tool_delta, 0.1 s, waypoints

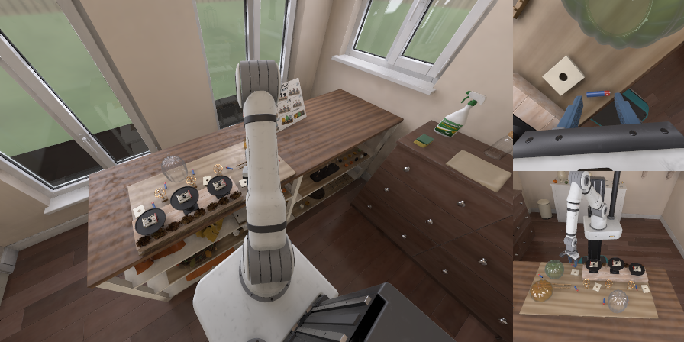R -10 739 541, 0 100 1, 99 0 -11, 52. Base. Head -40 49. Camera 791, 0 76 66, 100 0 0

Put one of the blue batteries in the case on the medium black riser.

R500500512500499500500 B500500500 E504500
